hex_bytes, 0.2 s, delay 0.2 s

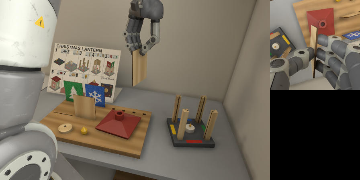R 28 169 647, -11 99 -6, -84 -7 53, 0, tips 0 -11 176, 30 10 178, 0 9 178, -30 8 178. Camera 537, 2 46 89, 100 -5 0

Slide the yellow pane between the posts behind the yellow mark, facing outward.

77F61783281B83963EFFF800800800800800800800800800800800800
